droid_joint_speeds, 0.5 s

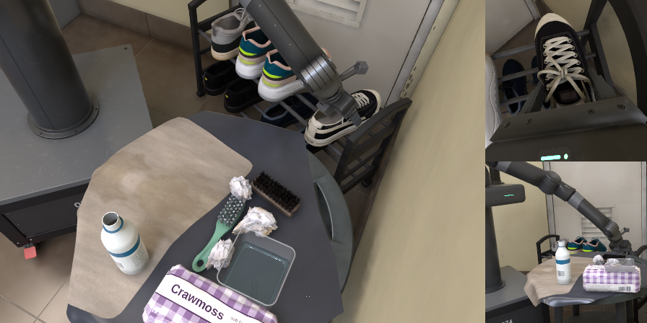R joints -85 113 -51 40 -57 -36 -104, 294 728 362, -6 55 -83, 95 29 12, 80. Camera 892 230 1151, -55 19 -81, 32 95 1

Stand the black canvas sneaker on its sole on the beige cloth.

[-0.26, -0.38, -0.01, 0.73, 0.12, -0.30, -0.23, 0.36]
